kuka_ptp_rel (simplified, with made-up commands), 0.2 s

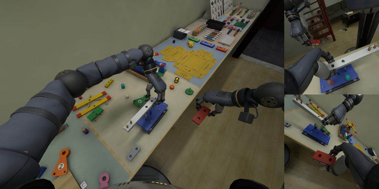R joints 53 91 -64 133 84 -45 -2, 389 -280 173, 0 0 -100, 72 70 0, 32, tips 15 24 124, 24 70 126, 6 70 125, -10 43 56, -22 41 51. L joints 76 5 -81 63 116 -94 -64, 452 -49 163, -26 19 -95, 62 78 -1, 21, tips 15 -29 124, 23 -65 125, 6 -65 125, -10 -43 56, -22 -42 51. Torso joints 677. Base. Head 0 52. Camera 126 0 622, 62 0 -78, 0 -100 0

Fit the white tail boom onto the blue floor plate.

R: GRIP(16.5)
L: PTP_REL {A1 -0.05, A2 -0.05, A3 -0.02, A4 -0.10, A5 -0.05, A6 0.02, A7 -0.07}
L: GRIP(5.9)
L: SET_thumb({thumb_x 0.0, thumb_y -1.0, thumb_z -0.5})
